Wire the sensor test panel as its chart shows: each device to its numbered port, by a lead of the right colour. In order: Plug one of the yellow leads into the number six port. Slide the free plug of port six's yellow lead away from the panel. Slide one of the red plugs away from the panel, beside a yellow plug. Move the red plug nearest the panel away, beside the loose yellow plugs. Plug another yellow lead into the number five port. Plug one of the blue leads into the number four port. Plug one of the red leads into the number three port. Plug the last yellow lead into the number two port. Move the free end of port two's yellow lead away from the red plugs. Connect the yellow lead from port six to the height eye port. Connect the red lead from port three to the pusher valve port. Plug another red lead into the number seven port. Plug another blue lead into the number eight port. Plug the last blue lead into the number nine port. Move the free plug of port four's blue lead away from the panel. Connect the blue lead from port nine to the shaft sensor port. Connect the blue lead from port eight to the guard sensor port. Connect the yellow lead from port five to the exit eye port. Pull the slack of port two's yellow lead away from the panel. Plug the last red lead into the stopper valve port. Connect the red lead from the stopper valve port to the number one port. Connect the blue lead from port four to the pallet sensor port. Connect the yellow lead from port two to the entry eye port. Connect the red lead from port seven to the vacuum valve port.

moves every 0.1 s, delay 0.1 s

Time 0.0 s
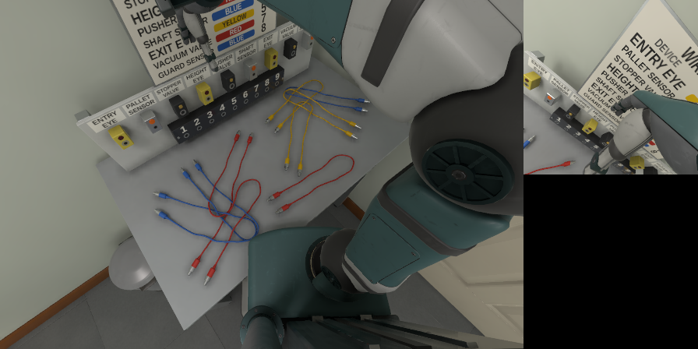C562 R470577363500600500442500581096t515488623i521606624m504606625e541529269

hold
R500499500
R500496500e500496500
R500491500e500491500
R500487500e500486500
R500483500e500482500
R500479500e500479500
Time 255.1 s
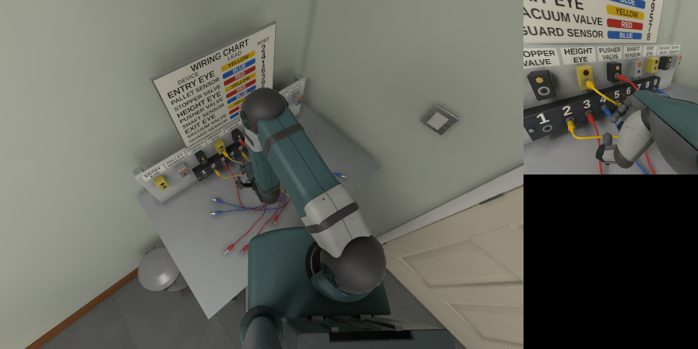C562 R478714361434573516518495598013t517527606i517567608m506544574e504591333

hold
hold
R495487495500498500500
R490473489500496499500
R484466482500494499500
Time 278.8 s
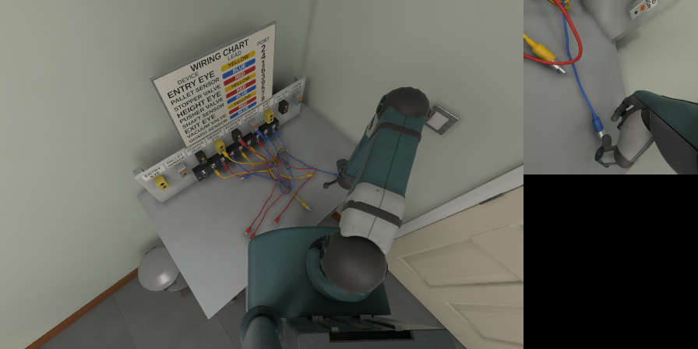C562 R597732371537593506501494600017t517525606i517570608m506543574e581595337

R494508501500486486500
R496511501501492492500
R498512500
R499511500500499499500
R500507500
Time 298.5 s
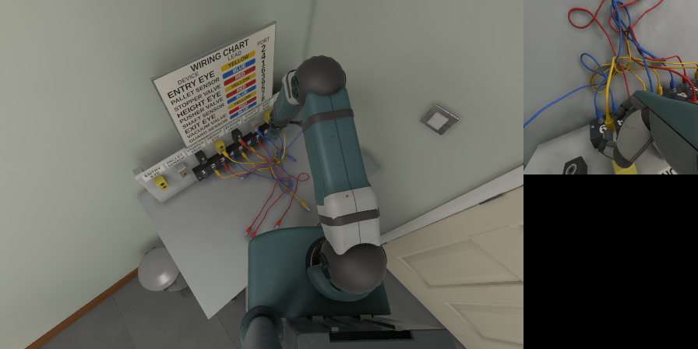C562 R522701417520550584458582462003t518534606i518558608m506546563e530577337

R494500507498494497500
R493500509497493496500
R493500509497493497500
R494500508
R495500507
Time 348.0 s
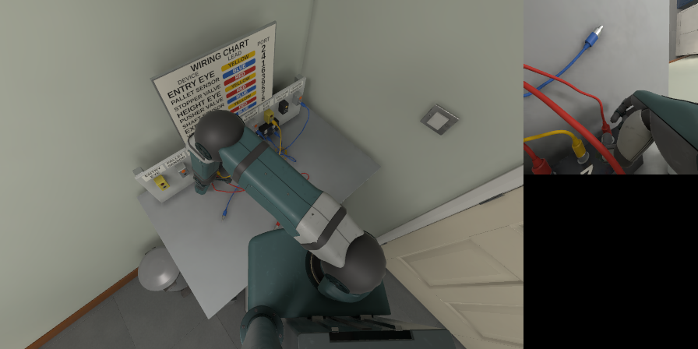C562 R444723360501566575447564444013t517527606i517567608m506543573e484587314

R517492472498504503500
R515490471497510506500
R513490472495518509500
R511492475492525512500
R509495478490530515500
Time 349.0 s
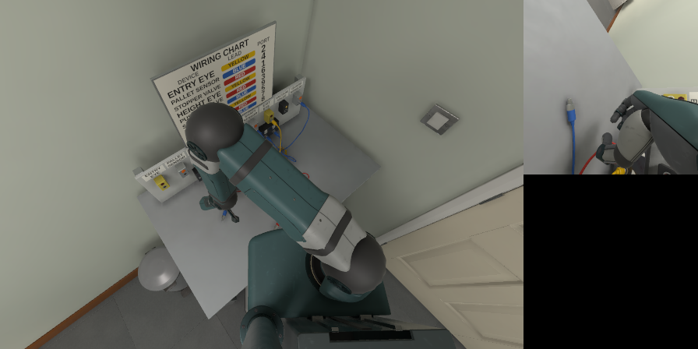C562 R458719333517586548403524491013t517527606i517567608m506543574e484577308

R511517490487530518500
R509519492489525516500
R508519494491519513500
R506518496494513509500
R503513497496508505500
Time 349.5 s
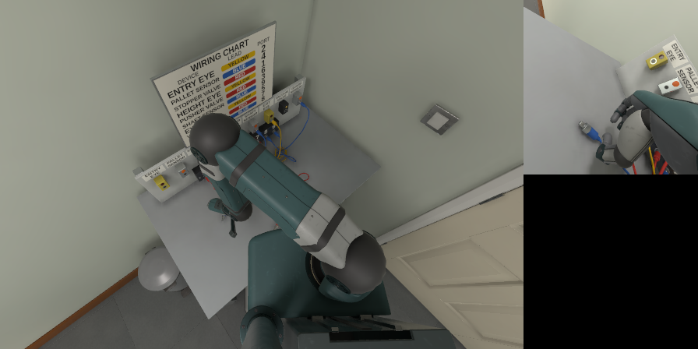C562 R462727327507597523406499535013t517527606i517567608m506543574e482589312

R501506499
hold
hold
R500507499
R500514498
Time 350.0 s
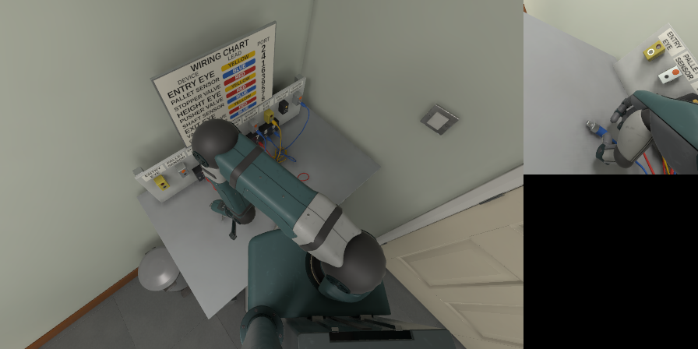C562 R463732326503598518410495544013t517527606i517567608m506543574e481593313

R501516499
R500514500
R500508500
hold
hold
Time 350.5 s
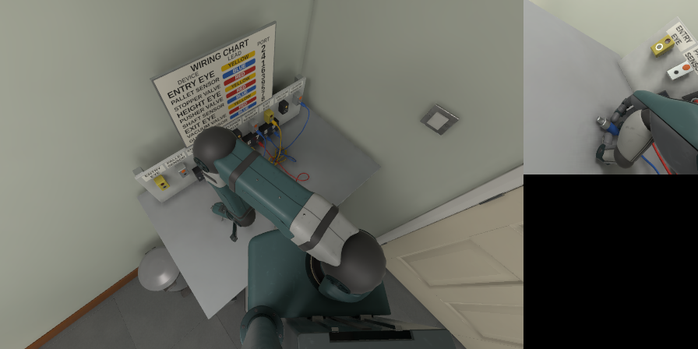C562 R463738325503598518410495544012t517528606i517567607m506543574e480599314

Rt501504501i500495500
hold
hold
Ri500498500
Rt501502500
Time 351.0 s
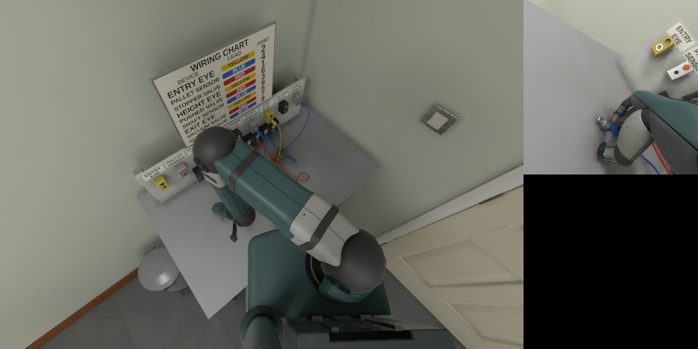C562 R463738325503598517410495544007t517531606i518562607m506543574e480599314

Rt501499500i501498500
Rt501504499i501494498m500500498
Rt501508497i501490496m500500497
Ri501491496m500500497
R500500500m500500497
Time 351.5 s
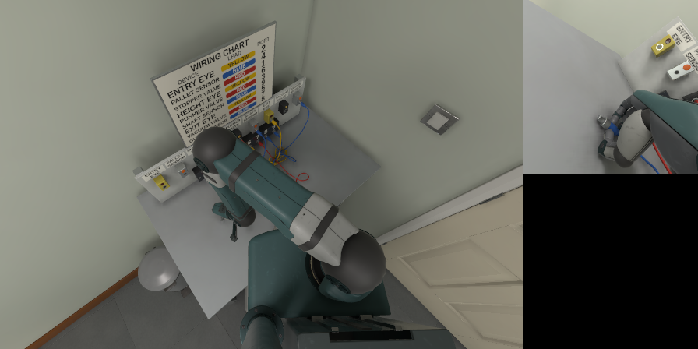C562 R463738325503598518410495544002t517533605i518558607m506543571e480600314

R501499500499502502500t501504499i501495499m500500497
R501499501496507504500t500502500i500497500m500500497
R501499501492513506500t500499500i500499500m500500497
R501500501488519509500m500501498
R501500500486522511500
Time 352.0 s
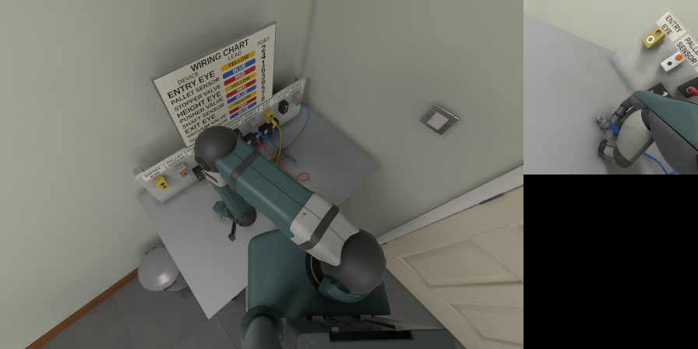C562 R463738325498600509418493557003t518533606i518559608m506543567e480600315

R501500500486524513500m500500501
R502501501487524515500i500499499m500500502
R502501501488524517500m500500503
R501501500489523519500t500499501m500500503
R501501499490522521500m500500503
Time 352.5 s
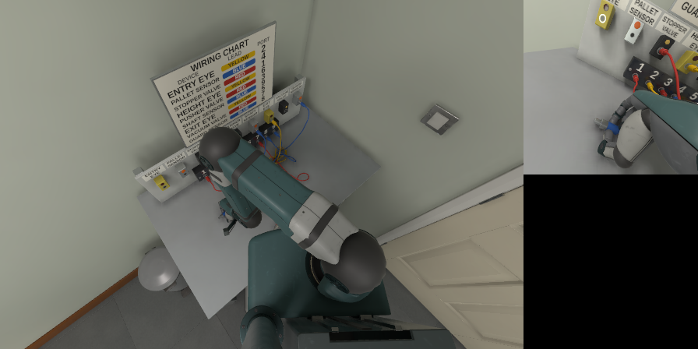C562 R463738324470595491452494588004t518532606i518560608m506544569e482603317

R502501499492520523500i500499500
R502502500493518525500m500500502
R501502500495515524500
R501502500496512521500
R501502500497508515500
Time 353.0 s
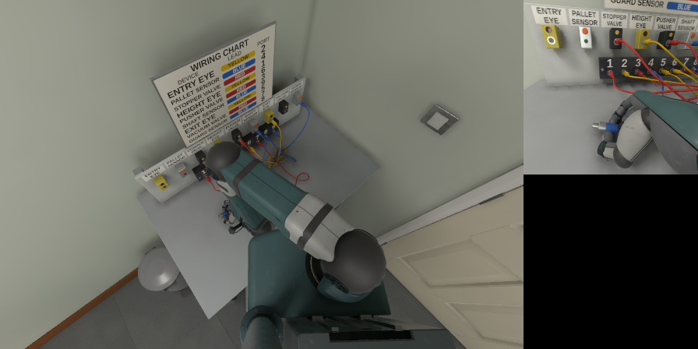C562 R461737324432573495486494599005t518531606i518560608m506544571e482618318

Rm500500502
R500502500500501502500
hold
hold
R499501500t500503499i501497499
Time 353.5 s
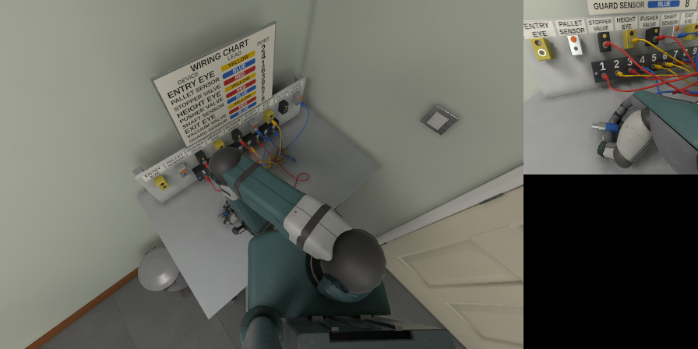C562 R461737324424565497492495600005t518531607i518560608m507543571e482624318

R499500500t500506497i501494497m500500499
Rt501510495i502491495m500500497
R499499500t501509496
R500499500t501507497i501494497m500500497
Rm500500497
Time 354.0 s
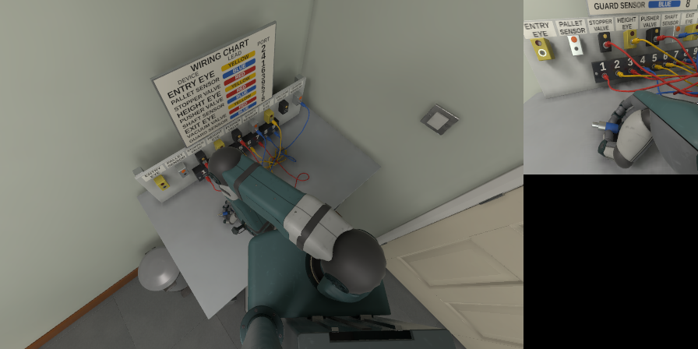C562 R461736324425566497492495600003t517533606i519558607m507543569e482623318

Rm500500497
R500499500t500504497i500496498m500500497
R500494500t500503498i500497499m500500497
R500489500m500501498
R500487500
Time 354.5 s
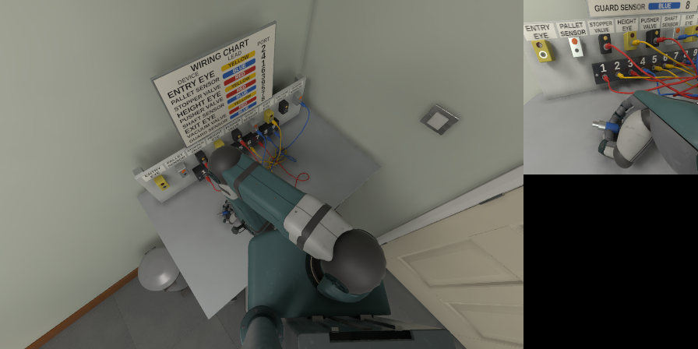C562 R461735324425566497492495600003t518533606i518559608m507544564e482622318

R500487500m500501499
R501492500
R500497500
hold
hold
R494494499493502500500
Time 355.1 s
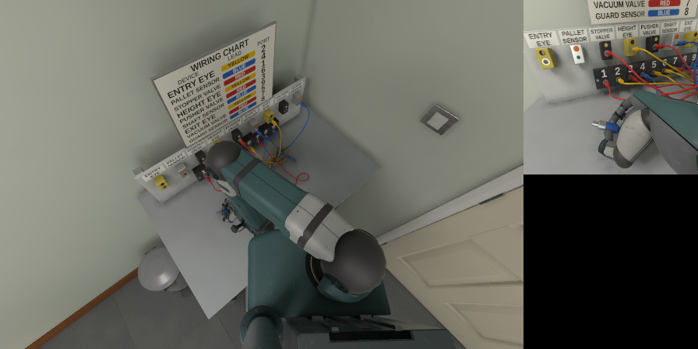C562 R461730324425566497492495600004t518533606i518559608m507545563e482617318

R487488499484504499500
R481483498478507497500t500503498i501495498
R477480498474509495500
R475477499473512494500t500504497i501494497
R474475500473514493500t500505497i501493496
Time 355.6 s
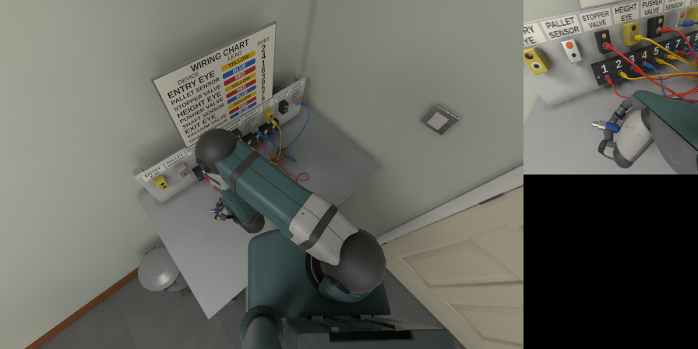C562 R454724323426565485502525597004t518533606i518559608m507545563e480599314

R474474502474516492500t500506497
R474474504475518490500t500507496i501492496
R476474508477521489500t501508496i502491496
R479474511479522489500
R484476516482524489500t501509496i502490496
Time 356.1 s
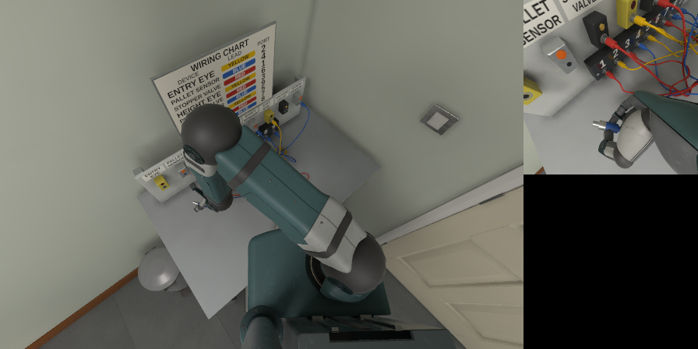C562 R440711324429566478536562569003t517534606i518559607m507545563e484573304

R490479520485524490500
R494484524488523491500
R496489526491520493500
R496494525494514495500
R495499521496509497500t500508496i501492496
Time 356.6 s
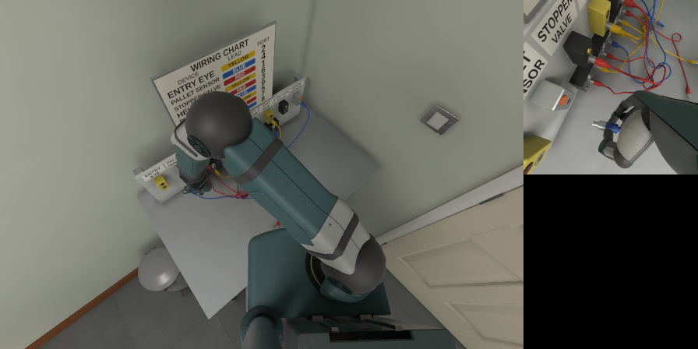C562 R435701335433573489568567529003t518534606i519558608m507545563e488567303

R495503517498505498500t500505497i500495497
R495504512t500504498i500496498
R497502507500501500500
Ri501495498
hold
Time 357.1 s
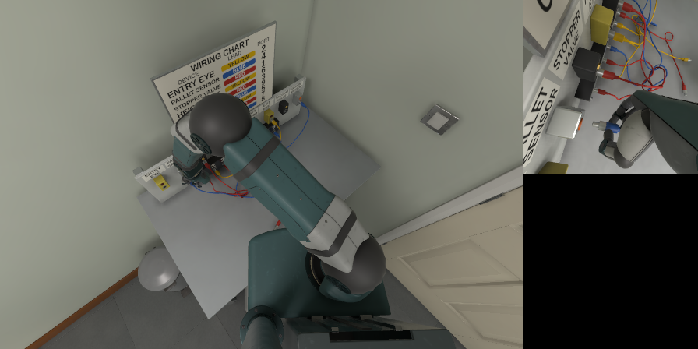C562 R433702343435575492573565520003t517534606i518559608m507545563e487571307

hold
hold
hold
hold
hold
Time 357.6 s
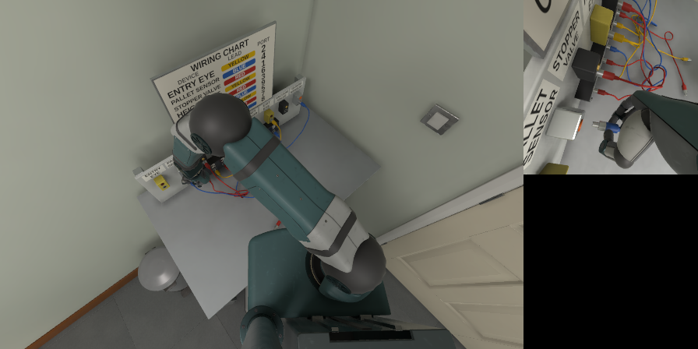C562 R433702343435575493573565520003t517533606i518559608m507545563e487571307

hold
R496500503500502500500
R493500506500504500500
R492500508500504500500
R493500508
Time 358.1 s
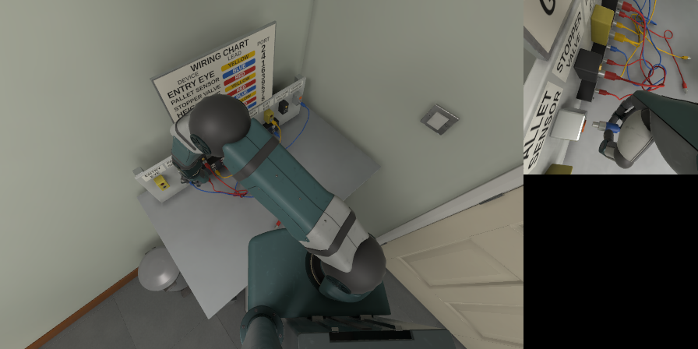C562 R432702344434575494573565519003t517533606i518559608m507545563e487572307

R495500507
R496500505
R496499504500500500500i501494497
Rt502505498i501493497
Rt502506497i501492496
